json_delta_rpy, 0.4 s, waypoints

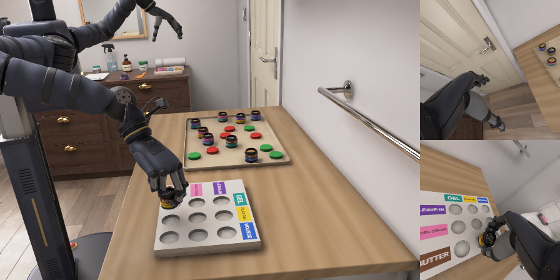R 281 -626 80, 0 1 -100, 52 -86 0, 32, tips 15 22 124, 24 69 125, 6 69 125, -10 43 56, -22 42 51. L 495 268 320, 0 0 -100, -100 0 0, 96, tips 15 12 123, 21 -106 124, 4 -106 125, -13 -107 122, -28 -104 102. Base. Camera 183 -1261 467, 28 88 -38, 95 -32 -6

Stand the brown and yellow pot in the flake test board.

{"right": {"position": {"x": -4.9, "y": -7.6, "z": -5.5}, "rotation": {"roll": -0.1, "pitch": -0.1, "yaw": -1.5}, "grip": 0.18, "thumb": {"thumb_x": 1.0, "thumb_y": 15.5, "thumb_z": -3.0}, "index": {"index_x": -1.3, "index_y": -7.6, "index_z": -1.7}, "middle": {"middle_x": 0.0, "middle_y": -7.9, "middle_z": -2.0}, "ring": {"ring_x": -0.1, "ring_y": 0.2, "ring_z": -0.4}, "little": {"little_x": 0.3, "little_y": 0.0, "little_z": 0.2}}, "left": {"position": {"x": 0.8, "y": 0.4, "z": -0.7}}}
